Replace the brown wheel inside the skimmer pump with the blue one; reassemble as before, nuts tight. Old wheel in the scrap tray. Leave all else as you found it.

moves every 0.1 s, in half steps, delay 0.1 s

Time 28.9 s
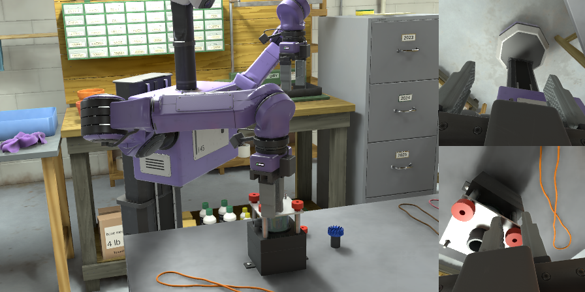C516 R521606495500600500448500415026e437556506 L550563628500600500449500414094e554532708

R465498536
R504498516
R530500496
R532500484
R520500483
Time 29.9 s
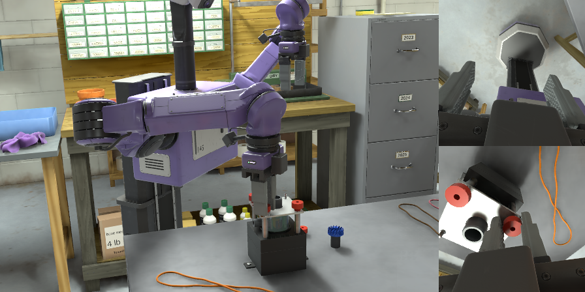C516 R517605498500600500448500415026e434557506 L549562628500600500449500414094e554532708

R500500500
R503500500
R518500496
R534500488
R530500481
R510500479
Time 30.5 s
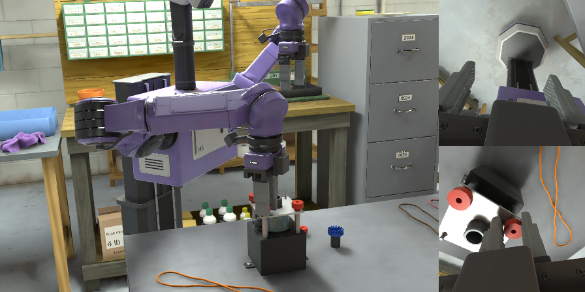C516 R518605497500600500448500415026e436556506 L549562628500600500449500414094e554532708

R470500502
R438500526
R441498540
R468498536
R518500504e524492498
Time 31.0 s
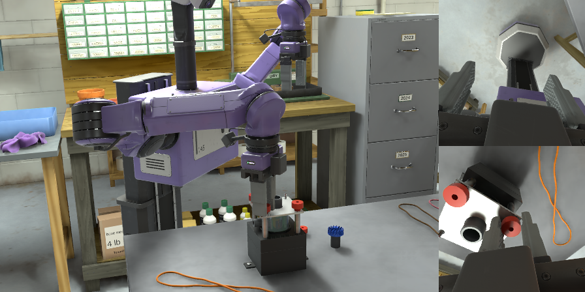C516 R516605498501600500448500415027e431558506 L550563628500600500449500414094e554532708

R559500477e561478498
R558502461
R531502466
R479500496
R439498524
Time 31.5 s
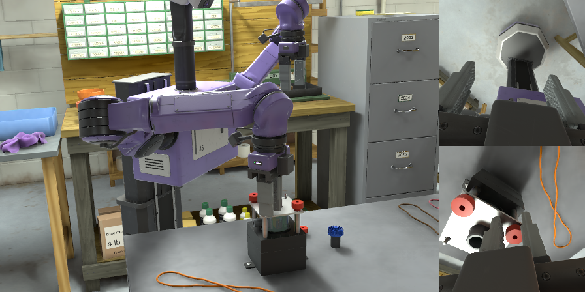C516 R521605496500600500448500415026e437556506 L550563628500600500449500414094e554532708

R441498540
R468498536
R520498506
R559500477
R559500460
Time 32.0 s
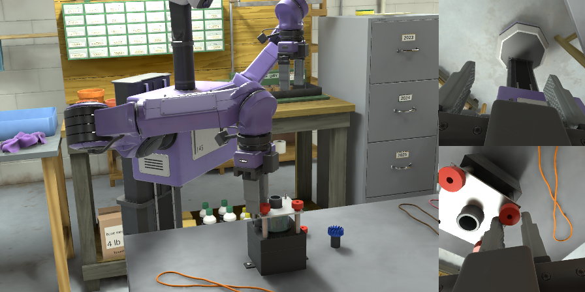C516 R514605500501600500448500415026e431558506 L549562628500600500449500414094e554532708

R531500466
R479500493e477518497
R439500524e438536498
R441498540
R469498534
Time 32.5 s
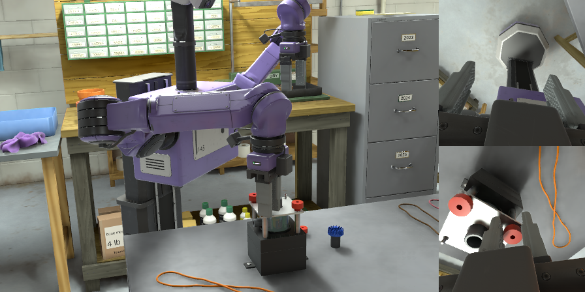C516 R518605497500600500448500415027e434557506 L550563628500600500449500414094e554532708

R520500506
R559500477
R559500460
R531500466
R480500494
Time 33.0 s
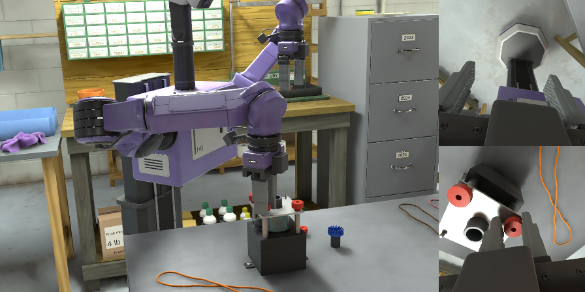C516 R519605497500600500447500415027e436555506 L549562628500600500449500414094e554532708

R438500523
R441498540e442532499
R469498534
R520500506
R561502476
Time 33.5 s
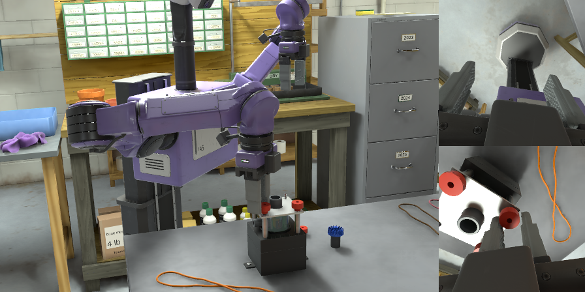C516 R514605499501600500448500415026e430559506 L550562628500600500449500414094e554532708

R559500460
R532500464
R493500484
R467498504
R468498516
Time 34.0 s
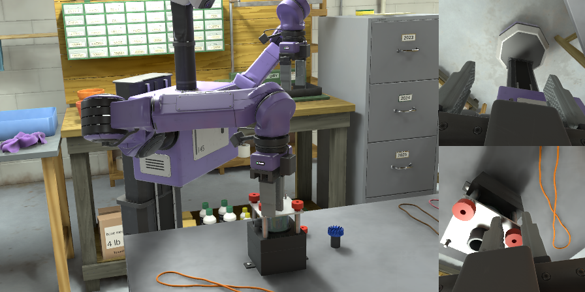C516 R521605495500600500448500415026e437555506 L550563628500600500449500414094e554532708

R479500516
hold
hold
hold
hold
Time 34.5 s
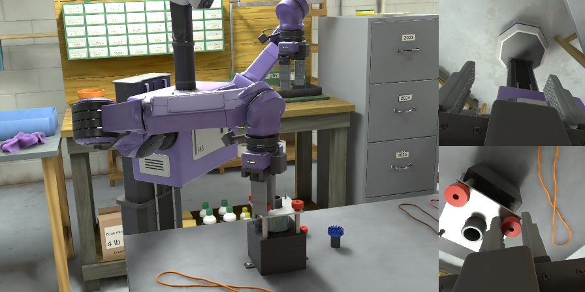C516 R517605497500600500448500415026e434557506 L549562628500600500449500414094e554532708

R501498501500500500474
R500500500
hold
R500500500
R500498500
R500492500
R500490500
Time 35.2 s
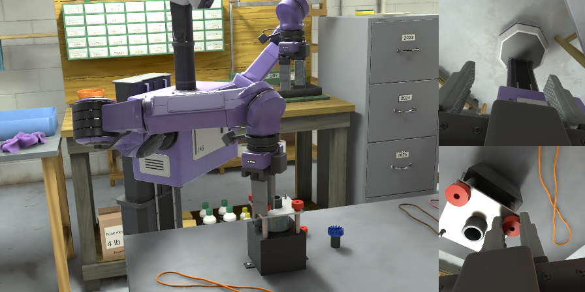C516 R517605498500600500448500415023e434556506 L549562628500600500449500414094e554532708

hold
hold
hold
hold
R500480508500506500500
R502458521500512500500e504484504
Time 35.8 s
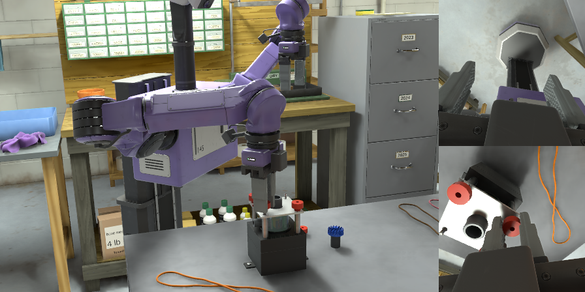C516 R517604498500600500448500415023e434556507 L549562628500600500449500414094e554532708

R506438551500522500500
R510434583500532500500
R515448613500538500500
R516472629501542501500
R515508630501542501500e521460518
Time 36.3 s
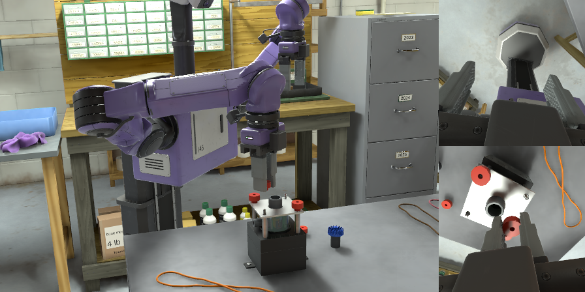C516 R519594508501600499436500423023e435550509 L549562628500600500449500414094e554532708

R515544624503542500500e524474513
R512578607501542499500e527490504
R510604589501542499500e530500498
R507622569501542499500e532508493
R505634552501544499500e535516490
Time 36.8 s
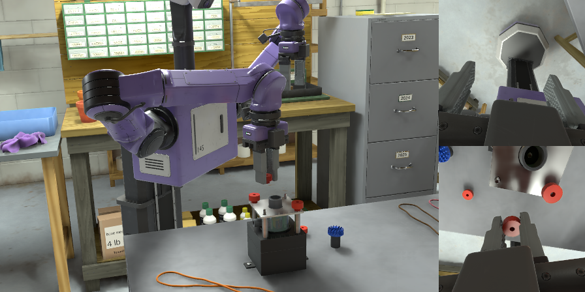C516 R521602530500600499417499444023e440544511 L549562628500600500449500414094e554532708

R503640537501544499500e537522488
R502642524501542499500e541526487
R502632516501536499500e538528487
R500614508501528499500e534528488
R499586504
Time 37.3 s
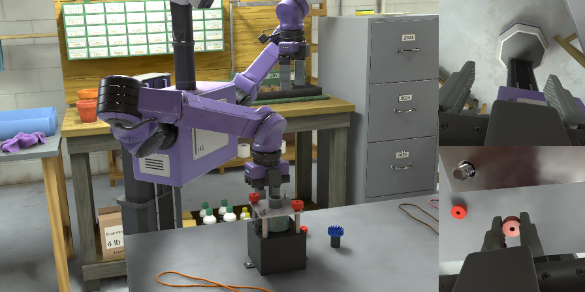C516 R522627537499600499405499469023e447547509 L549562628500600500449500414094e554532708

R499560501
hold
R500516500
hold
hold
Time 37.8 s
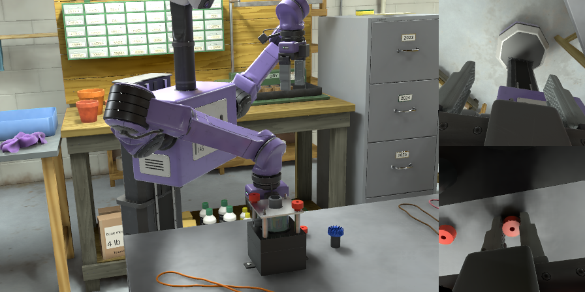C516 R522639538500600500403500476023e451551508 L549562628500600500449500414094e554532708

hold
R500502500500500500512
hold
hold
hold
R500496500
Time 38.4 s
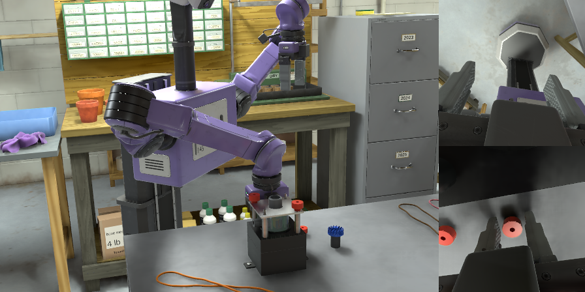C516 R522639538500600499403500476035e451551508 L549562628500600500449500414094e554532708

R500476500500502500500
R500450500500504500500
R499414496500510500500e470474510
R497386492500516500500e458466514
R493366482500522500500e449464517
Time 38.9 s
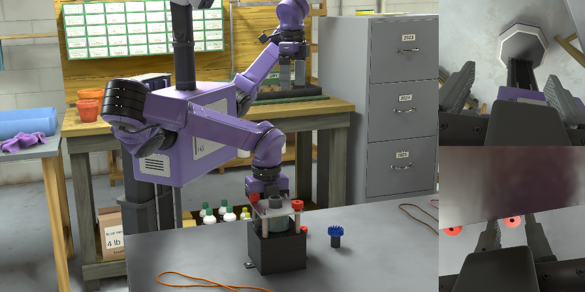C516 R522631538500600500402500479035e449548509 L550562628500600500449500414094e554532708

R487358470500524500500e444464520
R480360452501526501500e439470519
R473368434501526501500e439480516
R464390414501526501500e438498509
R460416401500526500500e443524495
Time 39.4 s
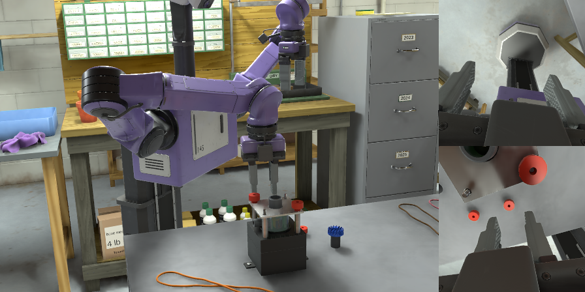C516 R519605530500600500400500495035e438543512 L549562628500600500449500414094e554532708

R463460410499522501500e456538488
R471496427499518501500
R483514455
R491514477
hold
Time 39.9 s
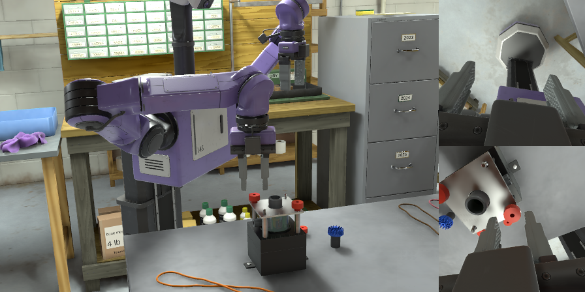C516 R513599516501600500400501507035e430548511 L549562628500600500449500414094e554532708

hold
hold
hold
R500514497
R501526499
R501536499
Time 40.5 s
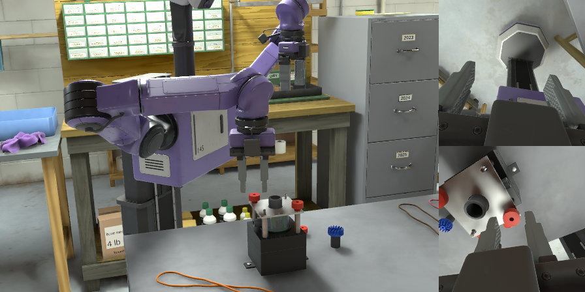C516 R513600515500600500400500508035e429549511 L549562628500600500449500414094e554532708

R500534500
R500524500
hold
hold
R500502500500500500465
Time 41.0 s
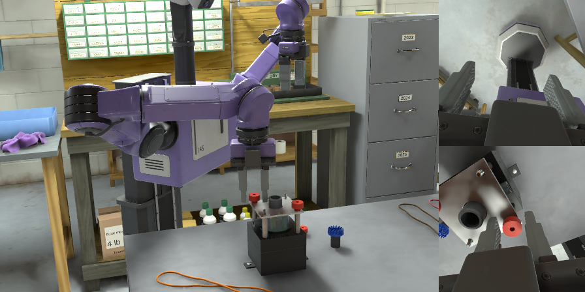C516 R513606515500600500400500508035e429551510 L549562628500600500449500414094e554532708

hold
hold
hold
R500500500500494500500
R500500500500460500500
R500500500500420500500e501522490
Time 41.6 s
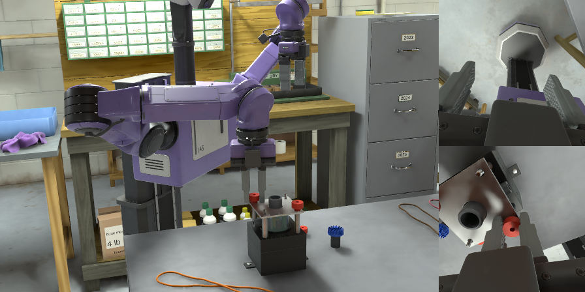C516 R513606515500600500400500507022e429551510 L549562628500600500449500414094e554532708

R500500500500386500500
R500500500500370500500
R500500500500364500500e501530487
R499500499499368501510
R499500499499402501504
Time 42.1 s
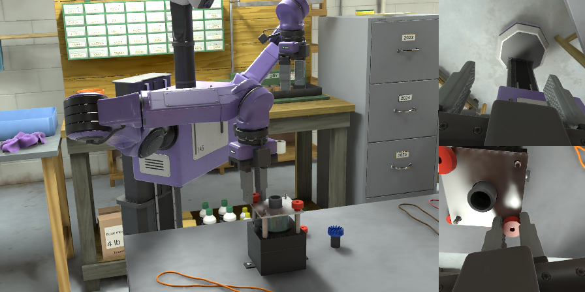C516 R513606515500600500417500445022e429555508 L549562628500600500449500414094e554532708

R501500499499442501500
R520500497
R535500490500492500500
R530500481
R508500480
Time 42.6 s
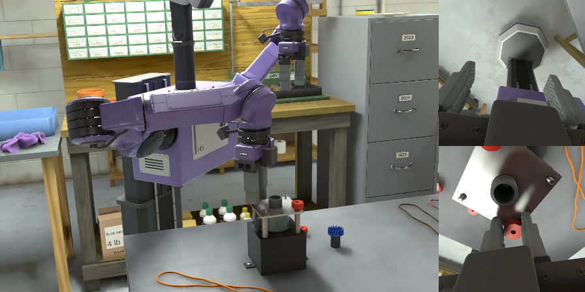C516 R514606515500600500447500415026e432556507 L549562628500600500449500414094e554532708

R469500500
R438498526
R441498540
R466498534e480516500
R518500504
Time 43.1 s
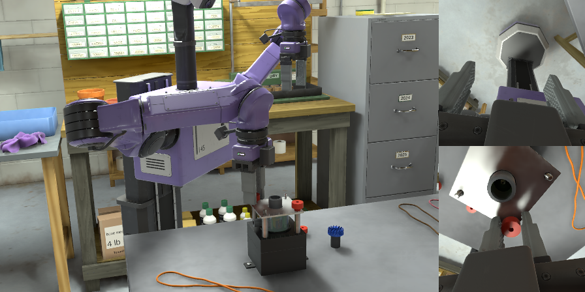C516 R512606516500600500448500415027e427558507 L550563628500600500449500414094e554532708

R559502477
R561502461
R528500466
R477500494
R438498523
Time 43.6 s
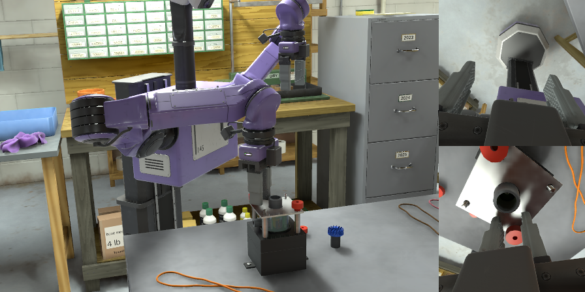C516 R517606513499600500448500415026e433555507 L550562628500600500449500414094e554532708

R442498539
R468498536
R518498504e525484500
R558500476e555470498
R559500460
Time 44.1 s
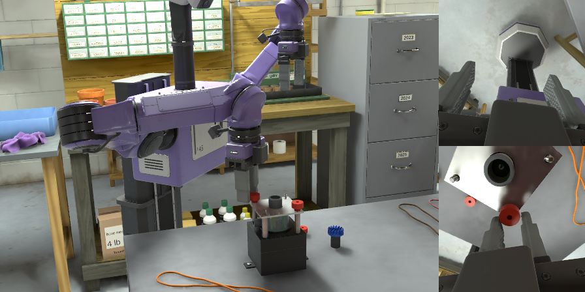C516 R510606517501600500448500415026e427558507 L549562628500600500449500414094e554532708

R529500464
R477500494
R438500523
R441498540
R465500536
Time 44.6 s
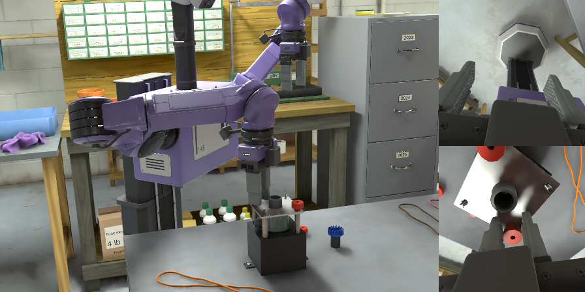C516 R514606514500600500447500415027e430557507 L550563628500600500449500414094e554532708

R503500514
R530500496
R532500484
R518500484
hold
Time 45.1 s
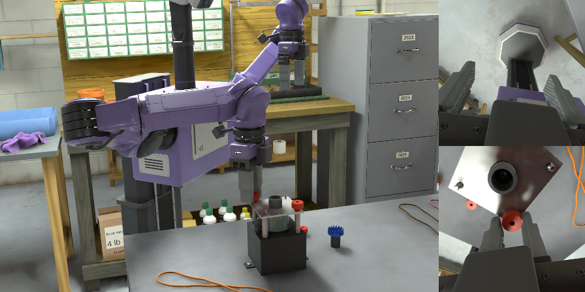C516 R512606517500600499447499415027e429556507 L549562628500600500449500414094e554532708

R500500494
hold
hold
hold
hold
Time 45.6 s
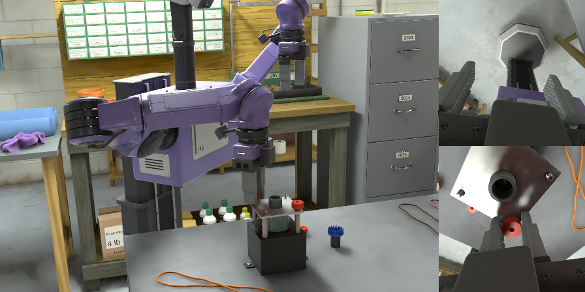C516 R513606515500600500448500415026e430556507 L549562628500600500449500414094e554532708

R520498497
R535498490e534486500
R531500480
R510500479
R469500500
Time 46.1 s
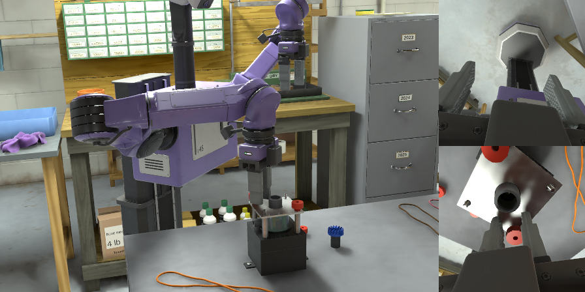C516 R517606513500600500448500415026e433555507 L549562628500600500449500414094e554532708

R438498526
R441498540
R466498534
R517500506
R558500476
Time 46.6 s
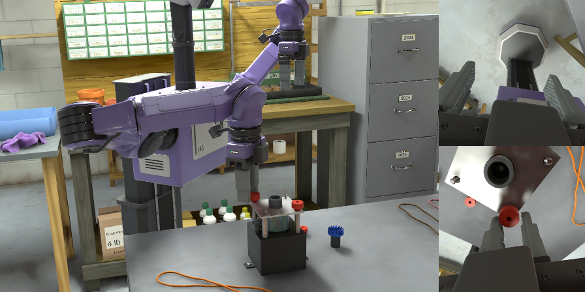C516 R510605517501600500447500415026e427559507 L549562628500600500449500414094e554532708

R561500461
R529500464e523496497
R477500494e476524496
R438500523
R441500540
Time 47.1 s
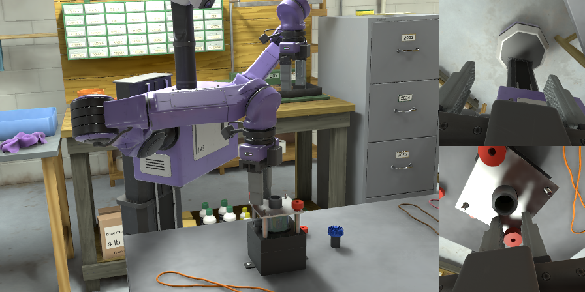C516 R516605513500600500447500415027e432555507 L550563628500600500449500414094e554532708

R468500533
R518500504
R559500477
R558500461
R528500466
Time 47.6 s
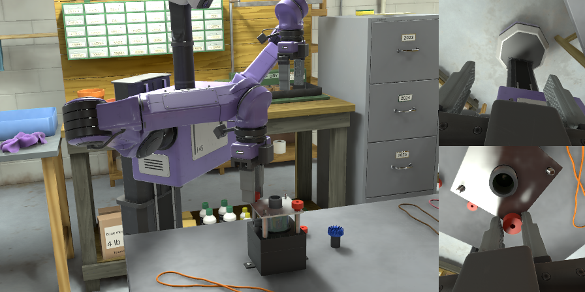C516 R514605515500600500447500415027e430556507 L549562628500600500449500414094e554532708

R477500494
R438500523
R441498540e450534499
R468498536
R518500504
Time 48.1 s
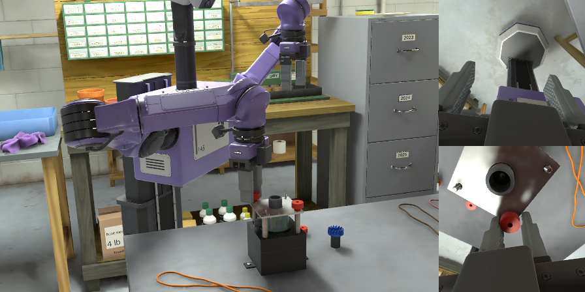C516 R510605517500600500448500415026e427558507 L550562628500600500449500414094e554532708

R558500476
R559500460
R529500464
R477500494
R438500523
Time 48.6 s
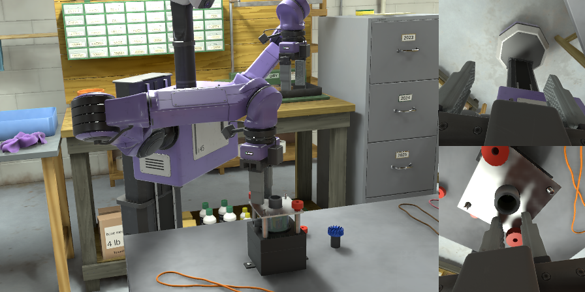C516 R517605513500600500447500415026e433554507 L550563628500600500449500414094e554532708

R441498540
R469498534
R518500504e524488498
R558500476
R558502461
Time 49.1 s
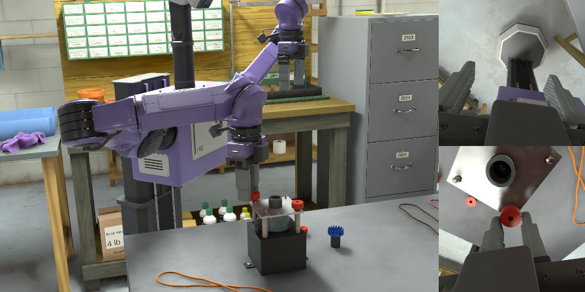C516 R510605517501600500447500415026e427557507 L549562628500600500449500414094e554532708

R528500466
R477500494
R438498523
R441498540
R468500536
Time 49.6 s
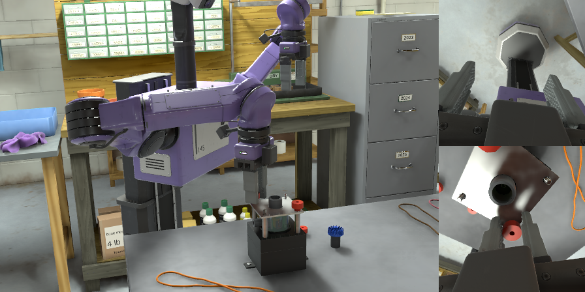C516 R512605515500600500447500415027e430557507 L550563628500600500449500414094e554532708

R506500514
R531502494
R531500483
R518500484
R506500491
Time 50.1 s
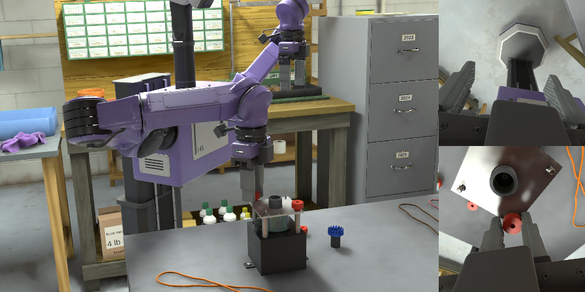C516 R513605516500600500447500415026e429556507 L549562628500600500449500414094e554532708

hold
hold
R500500497500500500474
hold
hold
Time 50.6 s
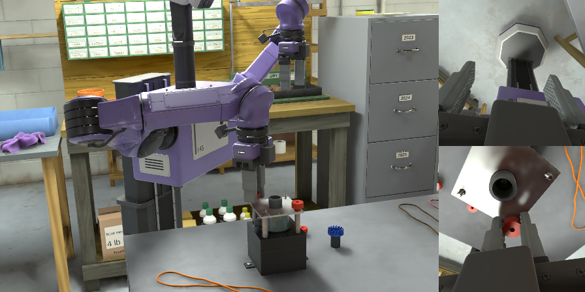C516 R513605515500600500448500415024e430556507 L549562628500600500449500414094e554532708

hold
R500498500
R500494500
R500490500
hold
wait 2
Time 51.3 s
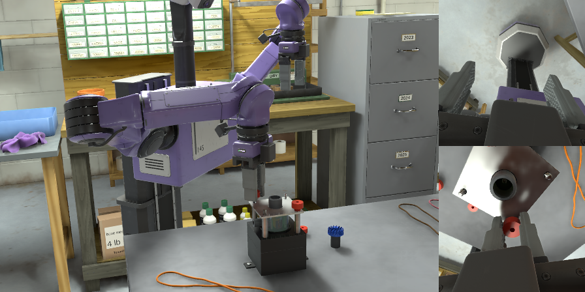C516 R513604515500600500448500415023e430555507 L549562628500600500449500414094e554532708

hold
R497486511500508500500
R497474525500516500500e500492503
R495478551500528500500e500486506
R495496571500538500500
R493526578500544500500
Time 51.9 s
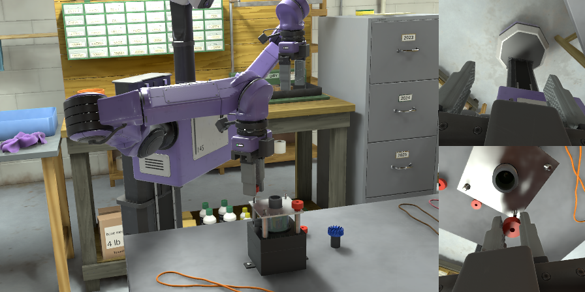C516 R513601518500600500442500418023e430554508 L549562628500600500449500414094e554532708

R493554575501548499500
R495574562501548499500
R496586550501548499500
R497592537501548499500
R497598528503548500500e515516490
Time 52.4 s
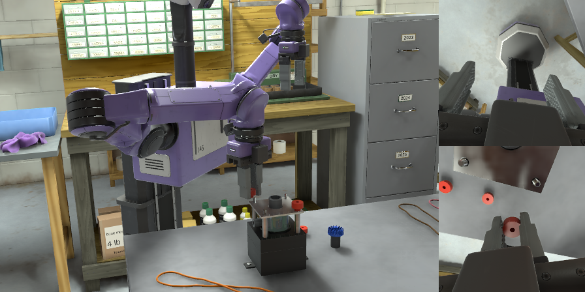C516 R512610531500600499420499440023e431552508 L549562628500600500449500414094e554532708

R497600520501548499500e517520489
R497600514501546499500e520522489
R497596509501542499500e521520490
R499588504500534500500e523518491
R500572503500522500500
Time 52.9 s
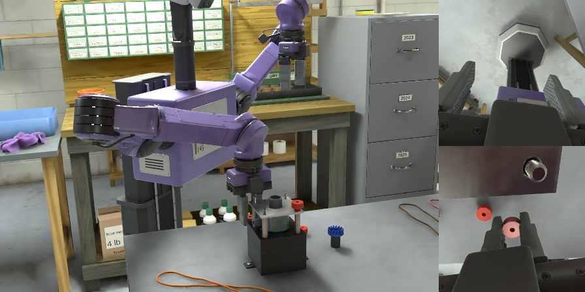C516 R511629535500600500406500467023e435555507 L549562628500600500449500414094e554532708

R500552503
hold
R500514500
R500504500
hold
